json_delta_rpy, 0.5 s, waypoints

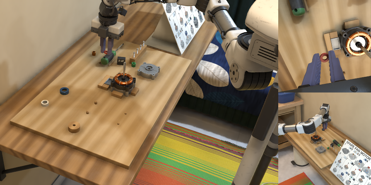R 765 69 154, 1 0 -100, -97 -26 -1, 16. Base. Camera -33 1008 898, 44 -66 -60, -79 -61 9

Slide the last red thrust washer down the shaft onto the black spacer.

{"arm": {"position": {"x": -86.9, "y": -0.5, "z": 36.6}, "rotation": {"roll": 0.1, "pitch": 0.6, "yaw": -0.1}, "grip": 0.00}, "base": {"forward": 0.1, "left": 0.0, "turn_left": 0.0}}
